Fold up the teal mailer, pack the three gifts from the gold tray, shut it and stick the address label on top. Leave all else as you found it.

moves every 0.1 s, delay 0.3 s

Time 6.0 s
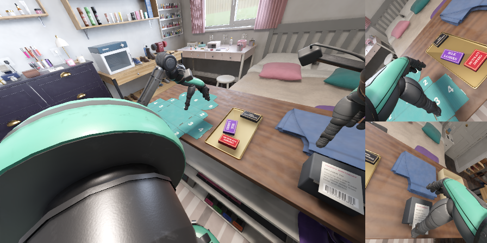C540 R583562301500600499586501552096t515488623i521606624m504606625r487607622l472604602e595528210 L510574368501600500414501448096t515512623i521394624m504394625r487393622l472396602e435580321 E559536

hold
E491502
E468508
E436517
E403526
E377532
E362536
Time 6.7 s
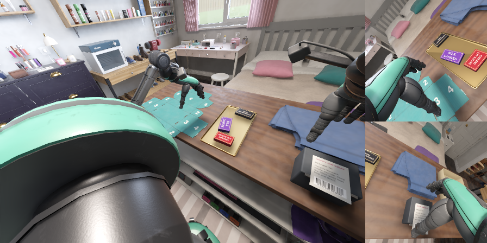C542 R574562310500600499579501561096t515488623i521606624m504606625r487607622l472604602e597527221 L494573369501600501421501439096t515512623i521394624m504394625r487393622l472396602e425579313 E553538

E361536
E374533
E400526
E435517
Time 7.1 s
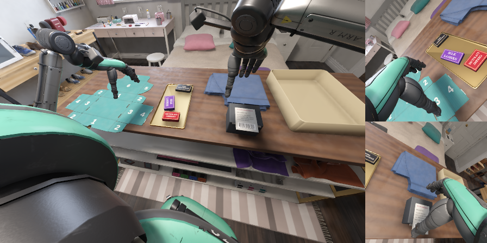C552 R529558335500600499542501591096t515488623i521606624m504606625r487607622l472604602e590524267 L431569350500600501458501409096t515512623i521394624m504394625r487393622l472396602e395576270 E525545

hold
hold
hold
hold
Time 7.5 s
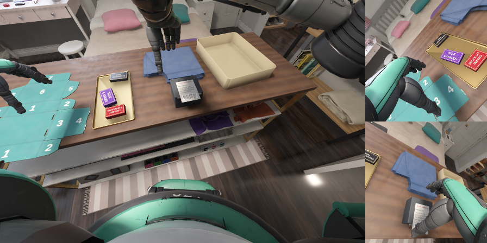C560 R483556338500600499501501600096t515488623i521606624m504606625r487607622l472604602e567522301 L387567312500600501499501400096t515512623i521394624m504394625r487393622l472396602e389574224 E501551

hold
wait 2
R500496499e502492498 L500496500
R500488499e501480496 L500489499e502493502
R500480499501500500500e501470493 L500481499501500500500e503487503
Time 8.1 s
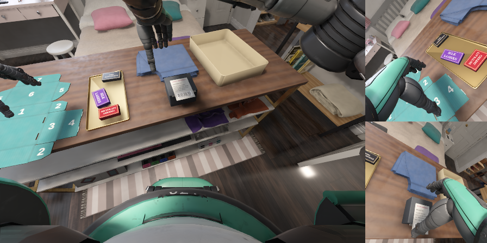C560 R482556338500600499500501600096t515488623i521606624m504606625r487607622l472604602e566522302 L386567310500600501500501400096t515512623i521394624m504394625r487393622l472396602e389573222 E500552

R500475498e501466491 L501476499e502482503
R500473499e500465491 L500473499e500478503
R500476500e500469492 L500476500e500478502
R500478501e500472493 L500479500e500479501
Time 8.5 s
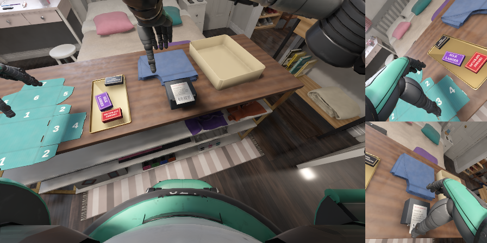C558 R482555341500600500500500600096t515488623i521606624m504606625r487607622l472604602e566517302 L386566313500600502500502400096t515512623i521394624m504394625r487393622l472396602e389575226 E500552

R500482500e500476494 L501481500e501481500
R500482500e500477494 L500482500e501481500
R500482500e500476494 L500482501e501481500
R501483500e500476495 L500483501e502482500
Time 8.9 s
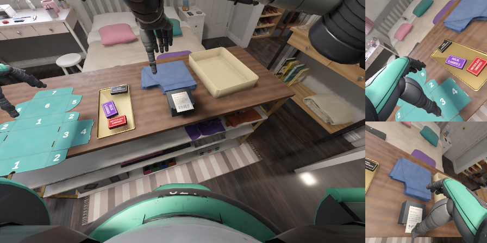C556 R482555344501600500500500600096t515488623i521606624m504606625r487607622l472604602e566514302 L386567316500600502500502400096t515512623i521394624m504394625r487393622l472396602e389576230 E500552

R500487501e500478495 L500486500e504483499
Re500486497 L501494500499500500500e504490498
hold
R500502500499500500500
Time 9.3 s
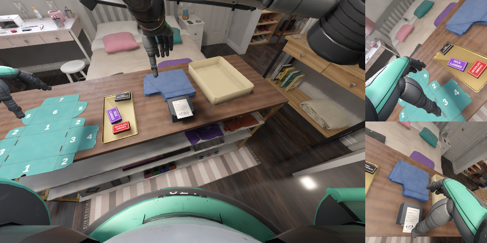C555 R482557347501600500500500600096t515488623i521606624m504606625r487607622l472604602e566514303 L386569319500600502501502400096t515512623i521394624m504394625r487393622l472396602e390578233 E500552

hold
hold
hold
B500502501
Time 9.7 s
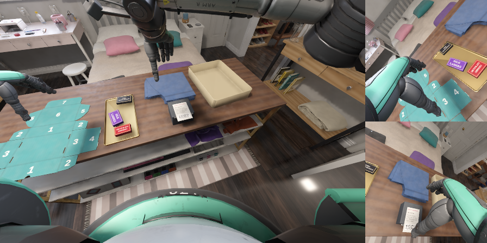C554 R482559348501600499500501600096t515488623i521606624m504606625r487607622l472604602e565514303 L386571320500600501501501400096t515512623i521394624m504394625r487393622l472396602e391578233 E500552

B500505502
B500510503
B500515504
B500520505
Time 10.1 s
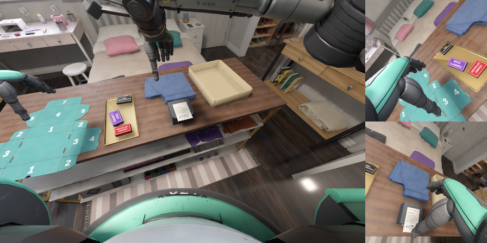C554 R481559348500600499500501600096t515488623i521606624m504606625r487607622l472604602e565514303 L386570320500600501501501400096t515512623i521394624m504394625r487393622l472396602e390578234 E500552

B500524507
B501528509
B502532508
L498500500 B504536508
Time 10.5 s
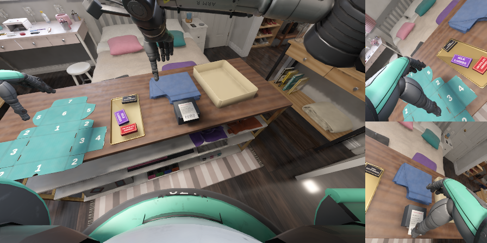C554 R481559348500600499500501600096t515488623i521606624m504606625r487607622l472604602e567514303 L386570320500600501501501400096t515512623i521394624m504394625r487393622l472396602e391578234 E500552

B506539507
B507541506
B508543506
B508545507
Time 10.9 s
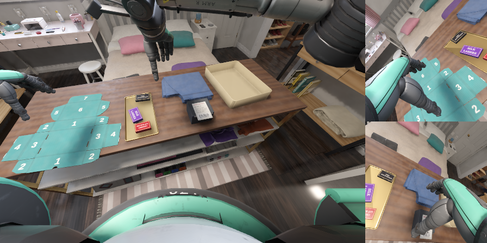C554 R481559348500600500500500600096t515488623i521606624m504606625r487607622l472604602e562514305 L385569320500600501501501400096t515512623i521394624m504394625r487393622l472396602e388578235 E500552

R496504507 B505549511
B500553516
B496557519
B495559520
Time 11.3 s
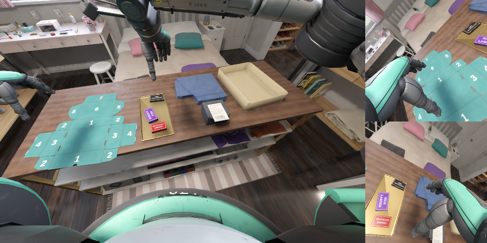C554 R477559350500600500500500600096t515488623i521606624m504606625r487607622l472604602e554515307 L382569322499600501501501400096t515512623i521394624m504394625r487393622l472396602e383579237 E500552

B495559520
B496558519
B498557518
B499557517
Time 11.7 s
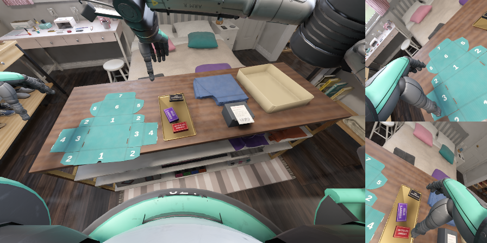C554 R477559350501600499500501600096t515488623i521606624m504606625r487607622l472604602e556516307 L381571323500600501501501400096t515512623i521394624m504394625r487393622l472396602e386579237 E500552

B500556517
B500556517
B503555520
B504554521
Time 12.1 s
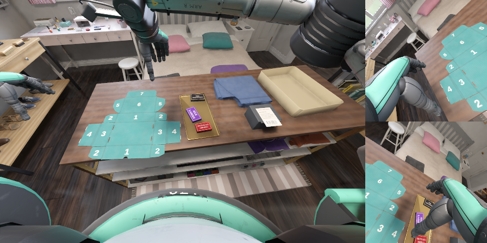C554 R477560350501600499500501600096t515488623i521606624m504606625r487607622l472604602e555516306 L381571322500600501501501400096t515512623i521394624m504394625r487393622l472396602e385579236 E500552

B505552519
B503549515
B500545512
B498541511
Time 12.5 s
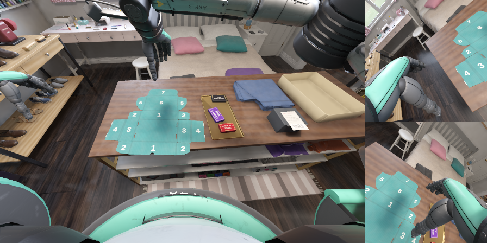C553 R480559353501600500500500600096t515488623i521606624m504606625r487607622l472604602e563517311 L385571325501600501501501400096t515512623i521394624m504394625r487393622l472396602e390578242 E500552

B497538510
B497535510
B498532509
B499529508
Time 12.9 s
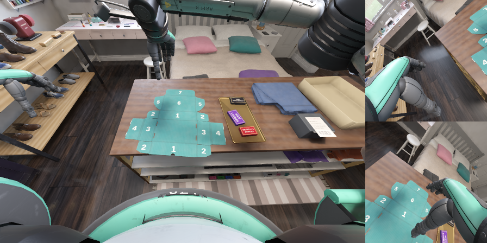C553 R482560354501600499500501600096t515488623i521606624m504606625r487607622l472604602e564517310 L386571325500600501501501400096t515512623i521394624m504394625r487393622l472396602e389578242 E500552

B499525506
B500520505
B500515504
B500510503
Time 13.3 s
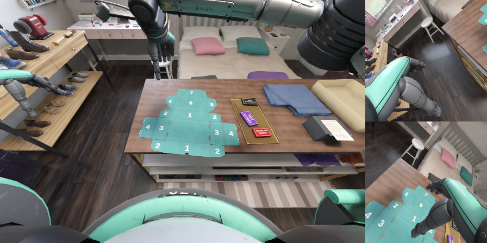C553 R482560354501600499500501600096t515488623i521606624m504606625r487607622l472604602e565517310 L386572325500600501501501400096t515512623i521394624m504394625r487393622l472396602e390578241 E500552

B500505501
hold
hold
hold
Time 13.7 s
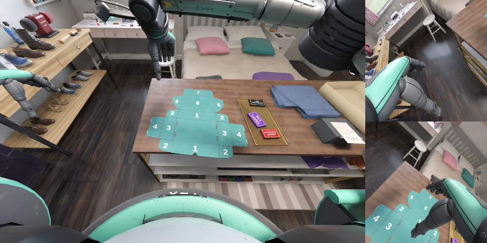C553 R483560353501600499500501600096t515488623i521606624m504606625r487607622l472604602e568517309 L387572325501600501501501400096t515512623i521394624m504394625r487393622l472396602e393578241 E500552

hold
hold
hold
hold
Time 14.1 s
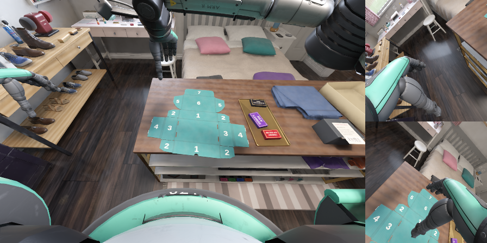C554 R484560352501600499500501600096t515488623i521606624m504606625r487607622l472604602e569517309 L389571324500600501501501400096t515512623i521394624m504394625r487393622l472396602e392578240 E500552

hold
hold
hold
R503501501 L502500501 B500499500
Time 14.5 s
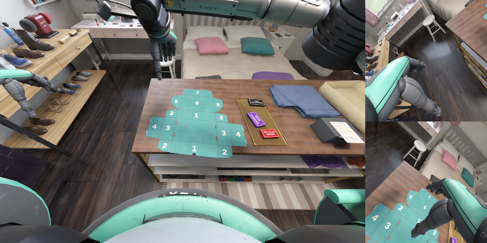C553 R483560353501600499500501600096t515488623i521606624m504606625r487607622l472604602e568517309 L388571325500600501501501400096t515512623i521394624m504394625r487393622l472396602e391578241 E500552

R502502500499500502500
R499505497496501506500
R495509494492501510500e504498499
R490512490489502513500e507501499
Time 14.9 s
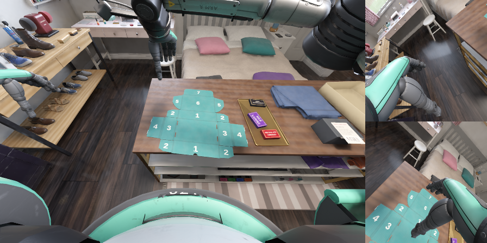C554 R484560353501600499500501600096t515488623i521606624m504606625r487607622l472604602e569517309 L388572324500600501501501400096t515512623i521394624m504394625r487393622l472396602e392578240 E500552

R487512486485504517500e508506500
R485511482481506522500e514509499
R484507479478508526500e517509498
R483502476474510529500e520513497
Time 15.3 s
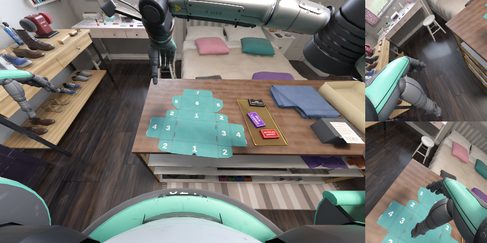C553 R479564347480597483502517598096t515488623i521606624m504606625r487607622l472604602e572521309 L387571324500600501501501400096t515512623i521394624m504394625r487393622l472396602e391578240 E500552

R484495476469513532500e522518496
R486485478465516534500e526518493
R490476483461519536500e527519491
R496468492457521537500e529520488
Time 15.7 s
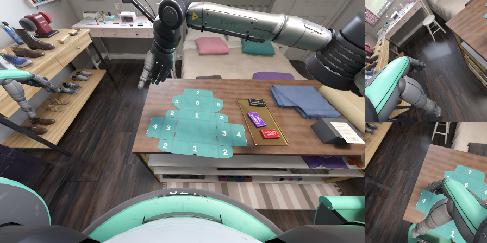C553 R469563335440568458501554584096t515488623i521606624m504606625r487607622l472604602e580529308 L388571324500600501501501400096t515512623i521394624m504394625r487393622l472396602e391578240 E500552

R505463503452524537500e531520485 L502501503
R516460515448526536500e531520482
R527463528445527536500e533520478
R539470540442528536500e533517475
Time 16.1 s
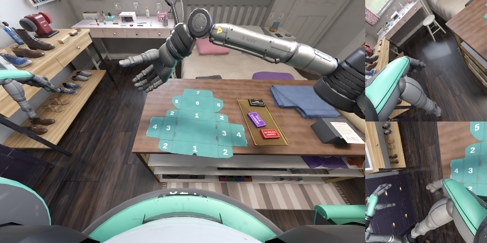C553 R465550330409507459486588546096t515488623i521606624m504606625r487607622l472604602e589538305 L388571324500600501501501400096t515512623i521394624m504394625r487393622l472396602e391578240 E500552

R552482548440529536500e534515471
R563498553439530535500e534512468
R571515552438530535500e533508466
R576533547438530535500
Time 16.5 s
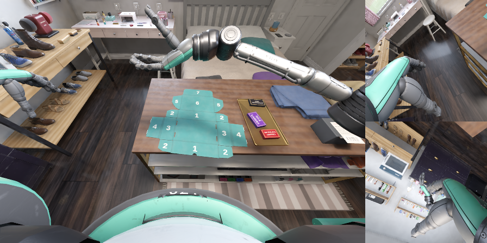C553 R481532348423446532438575478096t515488623i521606624m504606625r487607622l472604602e604551293 L388571324500600501501501400096t515512623i521394624m504394625r487393622l472396602e391578240 E500552

R579549537439530533500
R579560524442531531500
R576568509444532529500e525496461
R571571495447533527500
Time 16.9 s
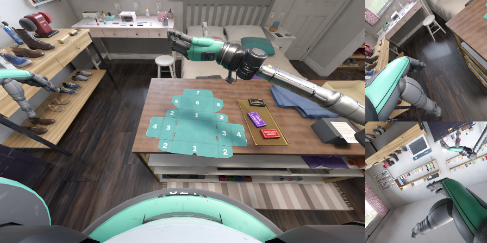C554 R515545369475484595403507475096t515488623i521606624m504606625r487607622l472604602e616554279 L388571324500600501501501400096t515512623i521394624m504394625r487393622l472396602e391578240 E500552

R565568481450533525500
R560562471454532522500
R553554464458531519500e515483467
R546544460462530516500
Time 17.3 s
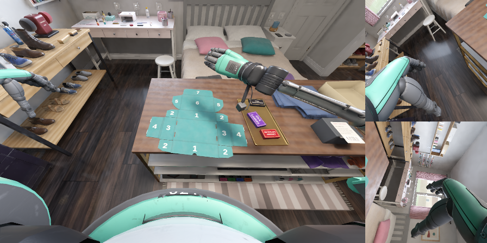C553 R547576367512558581411469535096t515488623i521606624m504606625r487607622l472604602e625552266 L388571324500600501501501400096t515512623i521394624m504394625r487393622l472396602e391578240 E500552

R539535458465529513500
R533526459469527511500
R528519461473524508500
R522513464477522506500
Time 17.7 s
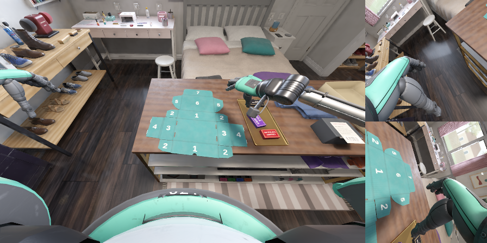C553 R565595350518592534440482578096t515488623i521606624m504606625r487607622l472604602e629549257 L388571324500600501501501400096t515512623i521394624m504394625r487393622l472396602e391578241 E500552

R518509469480519505500
R514506474484516504500
R511503480487513503500
R508502485490509502500
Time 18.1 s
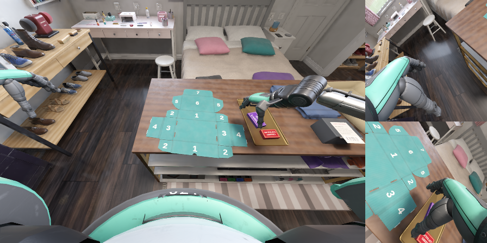C553 R576603331511599492472511595096t515488623i521606624m504606625r487607622l472604602e631542251 L388572324500600501501501400096t515512623i521394624m504394625r487393622l472396602e391578240 E500552

R506502491493506501500
R503502497496503500500
R502501501
hold
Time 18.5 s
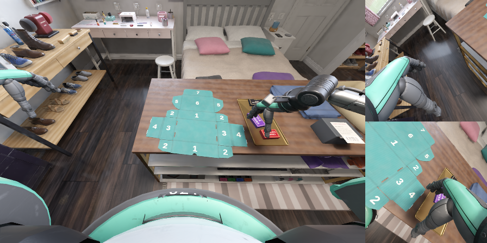C553 R579604321503596472489528595096t515488623i521606624m504606625r487607622l472604602e632537248 L388571324500600501501501400096t515512623i521394624m504394625r487393622l472396602e391578240 E500552

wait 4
R502503504
R503503504
hold
hold
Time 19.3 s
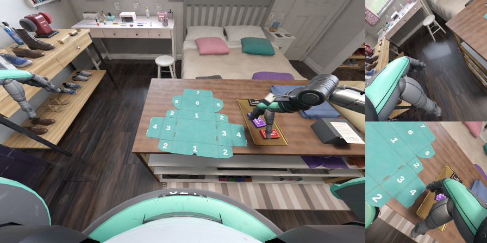C553 R580603320503596471490529595096t515488623i521606624m504606625r487607622l472604602e632538248 L388571324500600501501501400096t515512623i521394624m504394625r487393622l472396602e391578240 E500552

R501501503
Lt511493502i500495498m500498500
Lt543468499i502485493m500490498r499495498l499499499
Lt559437483i504470481m500476494r498486495l496494496
Lt546414463i505471479m500461483r496472485l492487489
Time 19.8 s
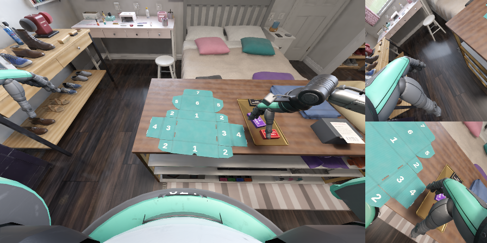C553 R580604321504596471490529595096t515488623i521606624m504606625r487607622l472604602e632538248 L388571324500600501501501400096t517511623i521393624m504393625r487393622l472396602e391578240 E500552

Lt503412452i504475478m500465480r496470480l490485487
Lt482440464m501482487l492487487
Lt483472482i501494493m501492492r498488489l495492492
Lt489491495m500496496
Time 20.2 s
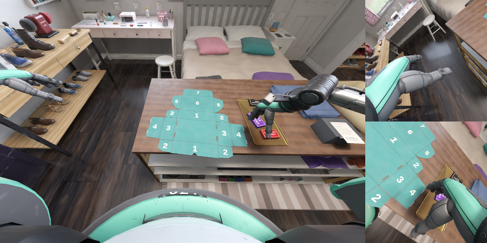C553 R580604321504596471490529595096t515488623i521606624m504606625r487607622l472604602e632538248 L388571324500600501501501400052t579426592i526363604m504355611r484367609l465387596e391578240 E500552

Lt494497499i500500499l499497496
Rt511507502i500505498m500502500 Li500500499l499498497
Rt543533499i502515493m500510498r499506498l499501499 Li500500499l499498497
Rt559563483i504530481m500524494r498514495l496506496
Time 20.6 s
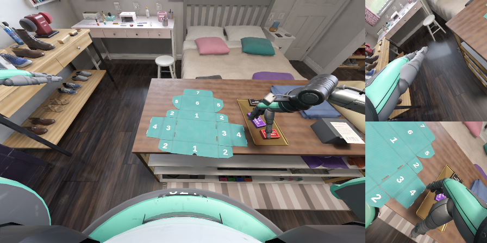C553 R580604321503596471490529595096t515488623i521606624m504606625r487607622l472604602e632538248 L388571324500600501501501400029t558397574i526359600m504347603r482355598l461379588e391578240 E500552

Rt546586463i505529479m500538483r496528485l492513489 Li501496495l500499499
Rt503588452i504525478m500535480r496530480l490515487
Rt485558465m501518488l492513487
Rt479528484i501506493m501509491r498511489l495508492
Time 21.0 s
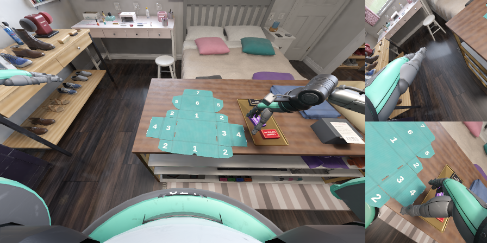C553 R580604321504596471490529595072t575544610i524631610m504630619r485621616l469608600e632538248 L388571324500600501501501400027t555396574i526361603m504347602r482355598l460377585e391578240 E500552

Rt487508498r499505495 Li500497496
R501503503t493504499i500499500m500504496l499503496 L502501503
R496519507r500501499l499502497 L515510505498501500500
R489539513l499502497e497521506 L531521507496503501500
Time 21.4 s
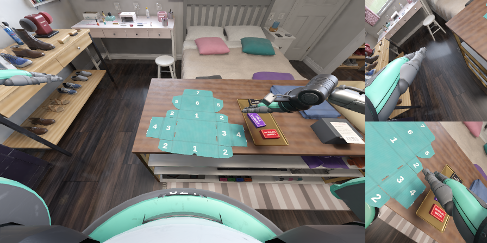C553 R580604321503596471490529595031t559602576i527643598m505652604r482644598l461620589e632538248 L388571324500600501501501400028t555396574i527359600m504347602r482355598l460377585e391578240 E500552

R487549517500501501500e494529509 L540526510496505501500
R489550518t501500500l500501499 L542527511496505501500
R494544517 L541527510496505500500
R498538513 L541527509496505500500
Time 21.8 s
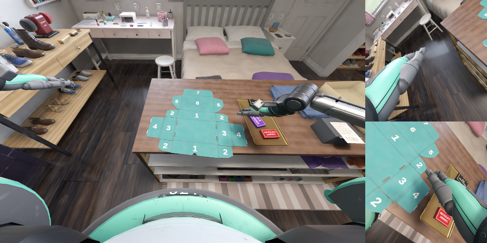C553 R576614323503595470490530595030t556604575i527643597m505654602r482645598l460622586e631545251 L396577326499600497498497400028t555396574i526359600m504347602r482355598l460377585e392579240 E500552

R501528508t497501500 L541527509496505500500
R502520504 L541527510496505500500
R502512502 L542527510496505500500
Rt501500500 L542528510496505500500
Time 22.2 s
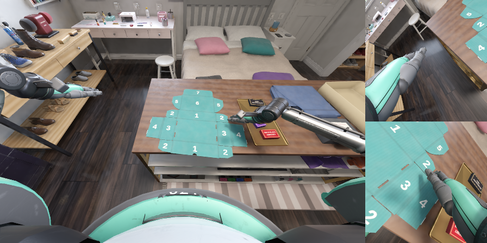C553 R573632329502596470490530595030t557603575i527643597m505654602r482645598l460623585e626559257 L413589328497600491491490401028t555396574i526359600m504347602r482355598l460377585e394581242 E500552

L541528510496505500500
L541528510496505500500
Rt501500500 L541528510496504500500
L541528510496504500500
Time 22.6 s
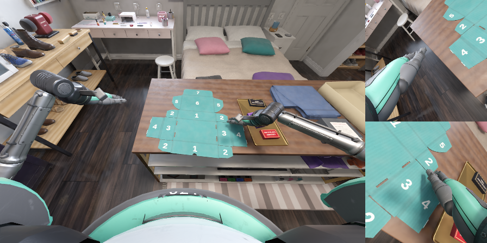C553 R573635329502596471490529595030t555604575i527643597m505654602r482645598l460623585e625561257 L430601331495599484483483403028t555396574i526359600m504347602r482355598l460377585e397583248 E500552

L540528509496505500500
Rt497501500 L540529509496505500500
L538530510496504500500
L535531511496504500500
